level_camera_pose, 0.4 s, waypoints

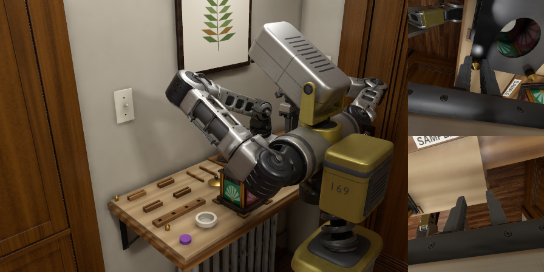R 329 519 1317, 0 100 0, 74 1 68, 33. L 187 550 1088, 11 99 10, -68 0 74, 15. Base. Camera 702, -1 37 93, 100 2 0
R582630579500600500574501568033 L547638522511599510432500574015 B500500500

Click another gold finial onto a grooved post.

L546637522510599509432500574000
